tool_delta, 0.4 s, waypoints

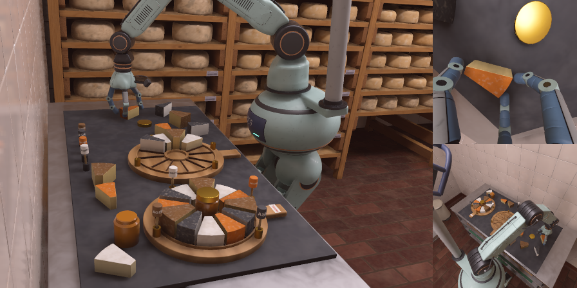R -298 519 1467, 0 100 0, -64 1 -77, 74, tips 0 -82 146, 23 13 147, -23 13 147. Base. Camera 1359, 3 39 92, 100 -8 0

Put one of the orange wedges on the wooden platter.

R500500500500500500488t500506501i495497500m505498500
